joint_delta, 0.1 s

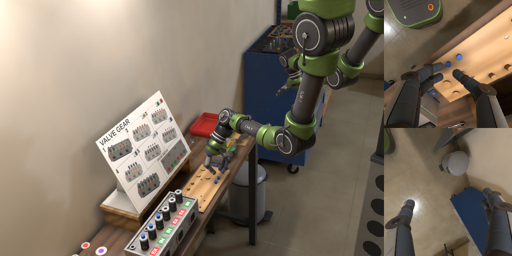R joints 20 21 71 -13 -113 -19, 559 -414 959, 27 -10 -96, 96 -1 27, 126, tips 0 -75 146, 12 74 147, -12 74 147. L joints -11 5 80 -39 -79 -96, 510 204 893, -1 -2 -100, 37 93 -2, 16, tips 0 17 145, 12 -17 147, -12 -16 147. Torso joints 813. Base. Camera -413 1164 1867, 64 -58 -50, -70 -71 -8

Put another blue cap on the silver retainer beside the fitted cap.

L501500498501503502499t500500500i500500500m500500500 B500500500
